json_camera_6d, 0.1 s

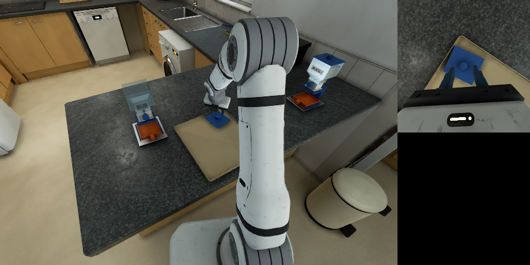R 96 -108 872, 15 33 93, 93 27 -24, 43. Camera 1568, 0 -67 -74
{"arm": {"position": [0.096, -0.108, 0.872], "rotation": [0.334, -0.903, 0.271, 0.931, 0.272, -0.243], "gripper": 0.043}}

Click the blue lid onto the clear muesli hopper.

{"arm": {"position": [0.097, -0.106, 0.875], "rotation": [0.334, -0.903, 0.269, 0.931, 0.272, -0.242], "gripper": 0.043}}
